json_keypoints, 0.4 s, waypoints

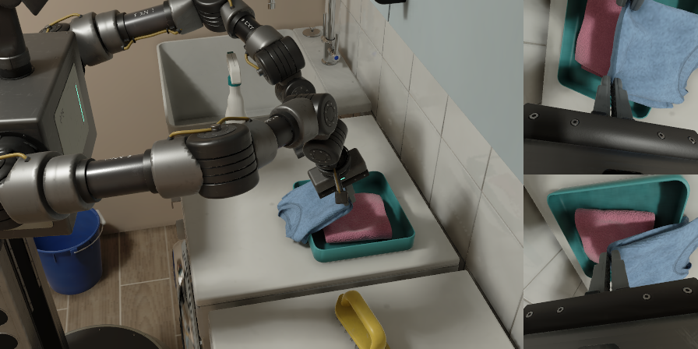R 691 -69 116, 30 27 -92, -92 -17 -35, 5. L 669 34 114, 38 -14 -92, -92 -18 -35, 4. Base. Camera 463 -1122 995, 3 79 -61, 100 -6 -3
{"right": {"points": [654.7, -101.0, 225.5, 702.1, -66.8, 119.9, 679.3, -71.1, 111.2]}, "left": {"points": [623.9, 50.9, 223.8, 657.8, 31.6, 109.7, 680.0, 36.0, 118.1]}, "base": [0.0, 0.0, 0.000]}

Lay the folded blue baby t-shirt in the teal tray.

{"right": {"points": [694.9, -97.3, 217.0, 750.6, -61.2, 116.6, 733.0, -64.5, 107.6]}, "left": {"points": [664.4, 54.7, 215.9, 711.5, 38.4, 106.3, 729.1, 41.7, 115.2]}, "base": [0.1, 0.0, 0.000]}
